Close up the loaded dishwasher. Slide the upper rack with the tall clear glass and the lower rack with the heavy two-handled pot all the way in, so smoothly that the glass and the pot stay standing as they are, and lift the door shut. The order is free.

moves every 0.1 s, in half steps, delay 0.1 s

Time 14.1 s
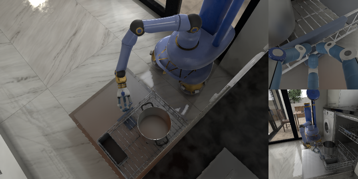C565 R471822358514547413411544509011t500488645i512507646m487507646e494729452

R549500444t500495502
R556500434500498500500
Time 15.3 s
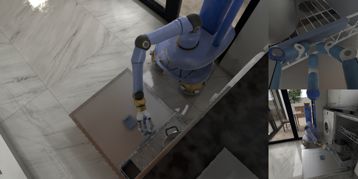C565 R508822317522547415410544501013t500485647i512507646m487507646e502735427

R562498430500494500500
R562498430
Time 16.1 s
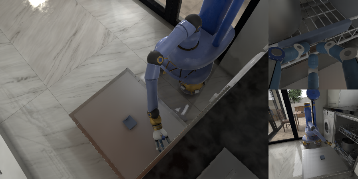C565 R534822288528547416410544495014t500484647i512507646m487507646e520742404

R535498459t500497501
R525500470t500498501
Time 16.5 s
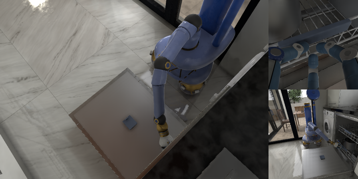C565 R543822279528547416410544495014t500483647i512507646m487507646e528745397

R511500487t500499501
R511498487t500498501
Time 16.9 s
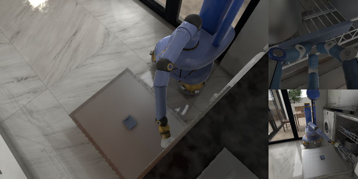C565 R545822277527547416410544496011t500489645i512507646m487507646e531745396

Rt500491504
Rt500489505
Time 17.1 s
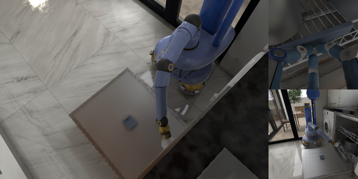C565 R545822276527547416410544496009t500491644i512507646m487507646e531746395

Rt500488506
R502500496t500486506
R488500512t500485506
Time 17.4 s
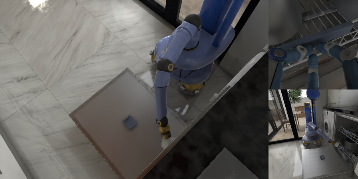C565 R545822276527547416410544496009t500491644i512507646m487507646e531746395

R472500531t500485506
R454500555t500489504
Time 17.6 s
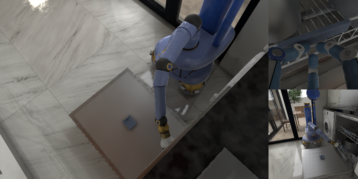C565 R543822278527547416410544495016t500481648i512507646m487507646e530745396

R439500573502502501500t500503499
R432500583504504500500t500508497
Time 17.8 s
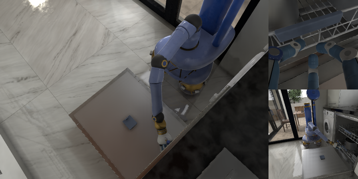C565 R539822283527547416410544496019t500476650i512507646m487507646e524744401

R434500586508504502500t500509496
R438500588512508503500t500505498
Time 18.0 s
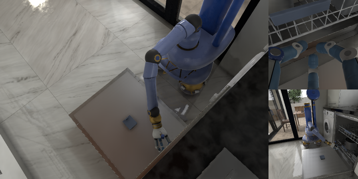C565 R530822294525549416410543499015t500482648i512507646m487507646e515742408

R439500590516510503500
R442500590517510502500e462458561
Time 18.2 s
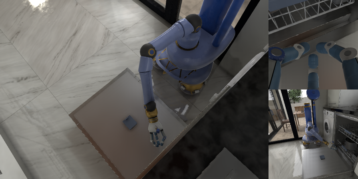C565 R524822301522552417409542503013t500485647i512507646m487507646e508739417

R442500592517512502500e476442546
R442502592518512504500e486432538
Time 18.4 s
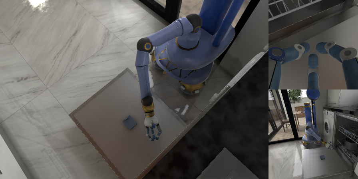C565 R516822313517558421409541510013t500485647i512507646m487507646e504735424

R442502592518512504500
R442502594519512502500
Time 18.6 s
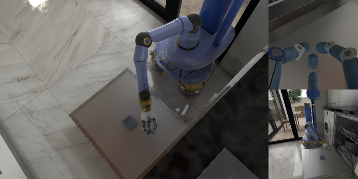C565 R511823320514562423409539515013t500485647i512507646m487507646e502728428

R445502596517512502500
R450502596515514501500
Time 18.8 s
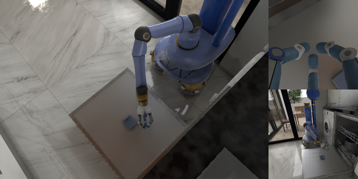C565 R504823331509567426410537522013t500485647i512507646m487507646e501722433

R452502597515514501500e494462544
R452504599513514500500
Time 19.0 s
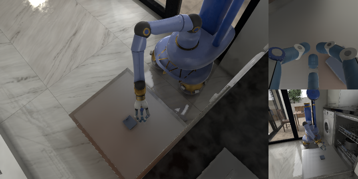C565 R497824344504572431411535530013t500485647i512507646m487507646e501716436

R457504599511512501500
R461504601511512501500
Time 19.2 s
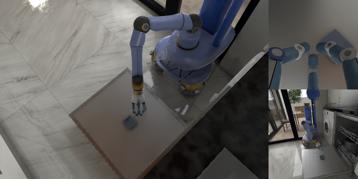C565 R492824354501575434413533536013t500485647i512507646m487507646e500712442

R462504602509514500500e497474552
R467504602507514499500e498478555
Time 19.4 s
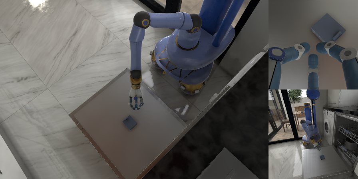C565 R489824363498576436414532540013t500485647i512507646m487507646e500708447

R470506603505514498500e500480551
R477506604503512499500e501484554
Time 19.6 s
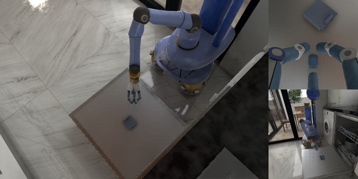C565 R484825377494578438417531547013t500485647i512507646m487507646e500706453

R478506605502512501500e501486558
R482508607500514500500e502490561
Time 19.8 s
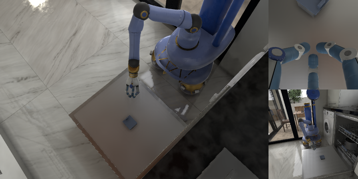C565 R482825386492579439419531550013t500485647i512507646m487507646e500704458

R485508606498514499500
R489506606498512499500
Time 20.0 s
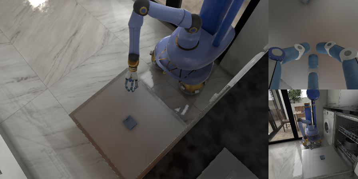C565 R479826398489578439422531554013t500485647i512507646m487507646e501703465

R493506607496512500500
R497508607495512502500
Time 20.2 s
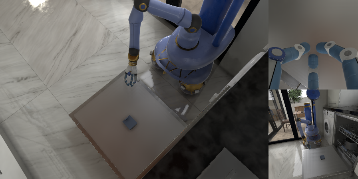C565 R478827412485578439425532558013t500485647i512507646m487507646e501702472

R499510608495512502500e510508576
R500508606493514501500
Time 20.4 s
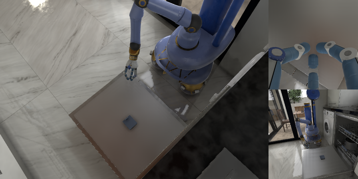C565 R477828424481576438428532561013t500485647i512507646m487507646e502702480

R502508607492514503500
R502510607492512503500
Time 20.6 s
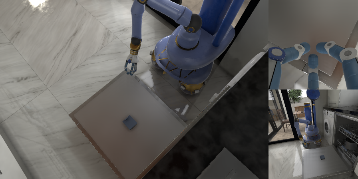C565 R477829436477574437431534564013t500485647i512507646m487507646e503703488

R502514607492512503500
R501528600489512504500
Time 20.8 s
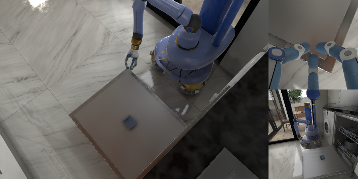C565 R477829445474572436433534566013t500485647i512507646m487507646e506704496

R501546589488510506500
R502570565486508506500
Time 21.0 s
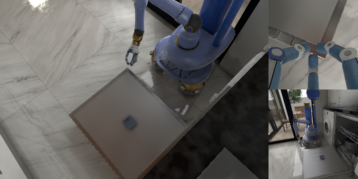C565 R477832456470569434436536567013t500485647i512507646m487507646e507708503

R500586542485506508500
R500594522485504508500
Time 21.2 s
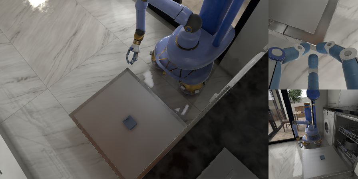C565 R477839463467565431437539567013t500485647i512507646m487507646e508718510

R501594507487502509500
R502592501488502507500
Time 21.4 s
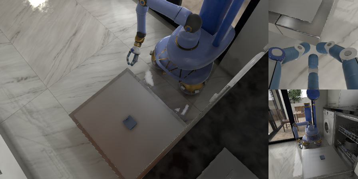C565 R477849466464559428436541565013t500485647i512507646m487507646e508731514

R500588500488502507500
R498582495489500508500
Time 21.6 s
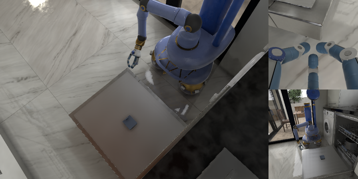C565 R477859466463554425435542563013t500485647i512507646m487507646e509744516

R494576486490500506500
R483558470494502504500
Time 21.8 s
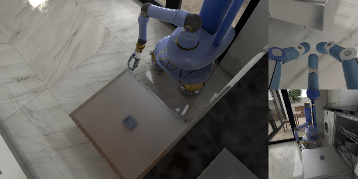C565 R477870465461549422433544560013t500485647i512507646m487507646e511757515

R477540456496502503500
R474520452
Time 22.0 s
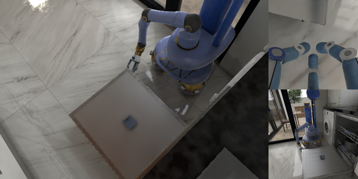C565 R475875462461546421433545559013t500485647i512507646m487507646e512766513

R474506452499502502500
R478502458
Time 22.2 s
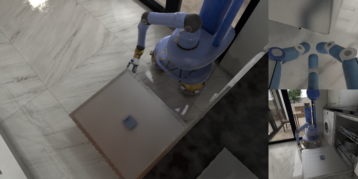C565 R472878456460545420433545559013t500485647i512507646m487507646e511769509

R482500465
R491498482
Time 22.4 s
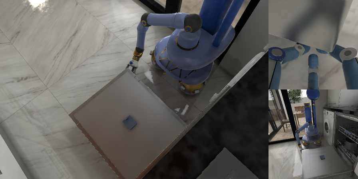C565 R470878451460545420433545559013t500485647i512507646m487507646e510770507

R496498494
hold
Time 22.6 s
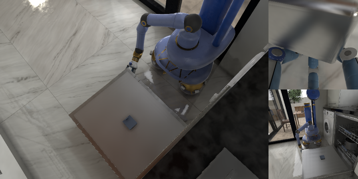C565 R469878450460545420433545559013t500485647i512507646m487507646e510770506

hold
hold
Re491496487
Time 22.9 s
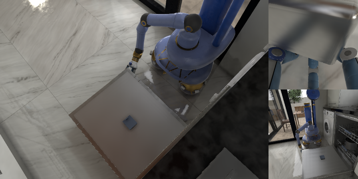C565 R469878450460545420433545559013t500485647i512507646m487507646e510770506

Re483496474
R500496500e484492477
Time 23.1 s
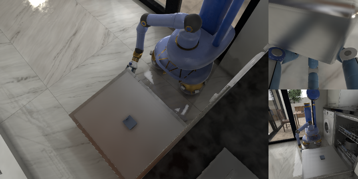C565 R469878450460545420433545559013t500485647i512507646m487507646e509770505

R500482500
R500468500500498500500
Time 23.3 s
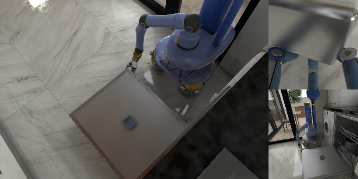C565 R469878450460545420433545559013t500485647i512507646m487507646e507769502

R498456499500494500500e491458514
R495438497498490499500
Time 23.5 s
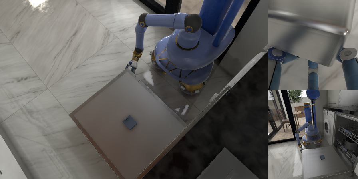C565 R469876450460545421433544559013t500486646i512507646m487507646e506766503

R495420497498488499500
R495408497498486499500
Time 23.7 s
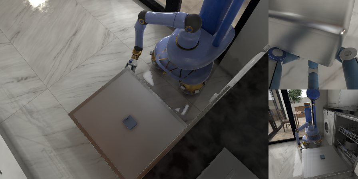C565 R469871450462545419431544557012t500487646i512507646m487507646e505760505

R495396496499482497500t500498500
R497392492499480497500
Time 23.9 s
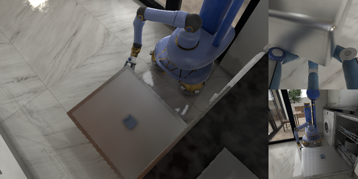C565 R469859450466545417427543553012t500486646i512507646m487507646e503751505

R500392487497482496500
R502392486497482496500
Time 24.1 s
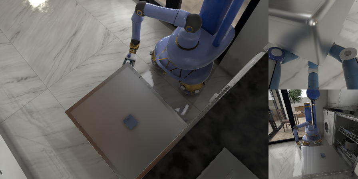C565 R469851450471545416424543549013t500485646i512507646m487507646e502740504

R504392482497482496500t500500501
R508394479499480497500
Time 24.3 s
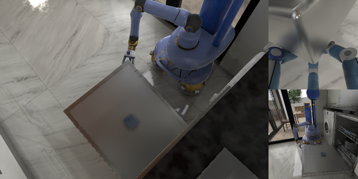C565 R470837448478545413421543543013t500485646i512507646m487507646e501729503

R511392477499480497500
R515394474497482496500
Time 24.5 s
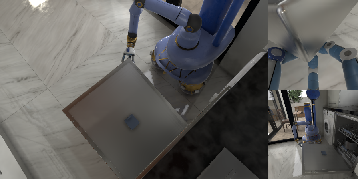C565 R471829447482544412419544539013t500485647i512507646m487507646e502719500

R516396472497484496500
R517396468499484497500
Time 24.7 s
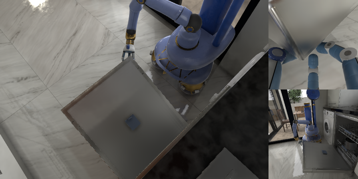C565 R474815444489544411416543531013t500486647i512507646m487507646e504709497

R521400466500486496500
R524400465500486496500t500499500
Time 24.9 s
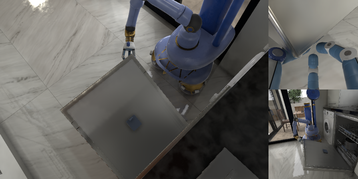C565 R476804441494544410414543527013t500486647i512507646m487507646e507700494

R525400461499488497500
R529404458499488497500
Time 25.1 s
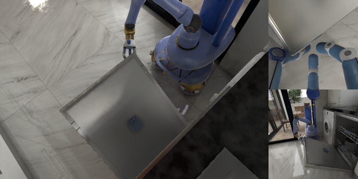C565 R479793437499544410413544522013t500486647i512507646m487507646e511691490

R532404456497490496500
R533406454499492497500
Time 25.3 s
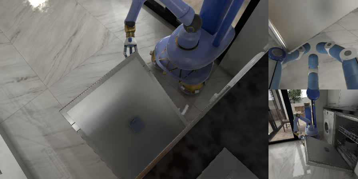C565 R481786434501544410412544520013t500486647i512507646m487507646e516683486

R536410453499492497500
R538412449500494496500t500498500
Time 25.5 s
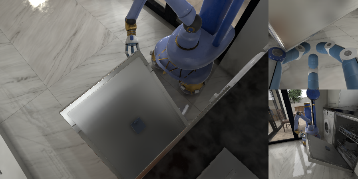C565 R486774429505543410411544516013t500486647i512507646m487507646e523676483

R540414448500496496500
R543416447499496497500
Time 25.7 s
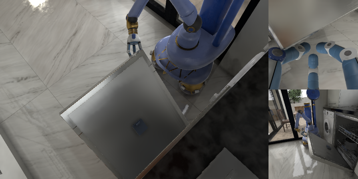C565 R489767425507543410411544514013t500486647i512507646m487507646e530669479

R545418444
R547420443
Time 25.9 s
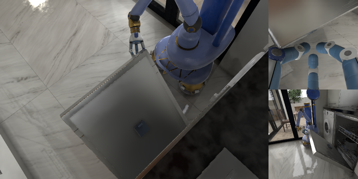C565 R495756418508543410411544513013t500486646i512507646m487507646e538664475

R550424442501498498500
R552426438
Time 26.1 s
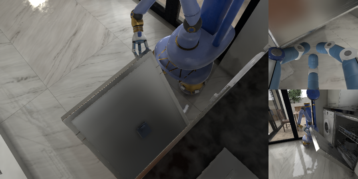C565 R500747412509543410411544512013t500485646i512507646m487507646e547659471

R552430438499498497500t500498501
R554432437
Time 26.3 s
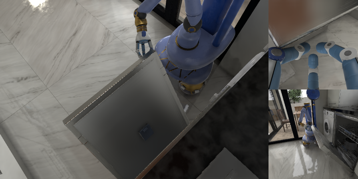C565 R506739406510543410411544512013t500485646i512507646m487507646e558656468

R557436436
R558438435
